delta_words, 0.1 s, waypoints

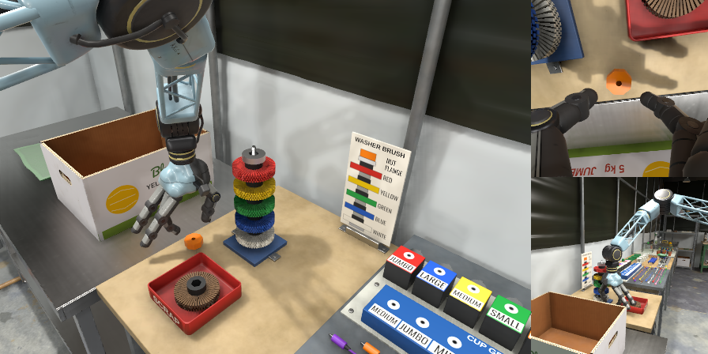R -186 584 758, 0 100 -1, -82 0 -58, 59, tips 0 -43 176, 30 125 157, 0 40 178, -30 125 157. Camera 664, 0 51 86, 100 0 0

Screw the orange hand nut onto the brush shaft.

R down 14 cw 1 open 1t500501500i500500499m500499500r500500499
